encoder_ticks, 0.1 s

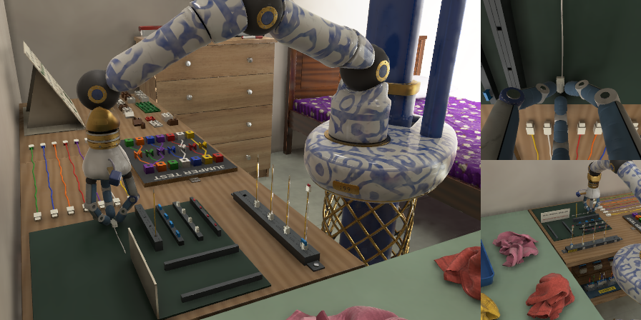R joints 22 61 -21 64 21 59 18, 565 -325 19, 0 0 -100, 47 -88 0, 13, tips 0 -15 146, 13 7 147, -13 7 147. Torso joints 481. Camera 1073 298 430, -79 -50 -36, -54 84 1
2299,2744,1810,2771,2292,2715,2248,13,0,-15,146,13,7,147,-13,7,147,481

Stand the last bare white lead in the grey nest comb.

2300,2740,1812,2780,2293,2705,2243,13,0,-14,146,12,7,147,-12,7,147,481
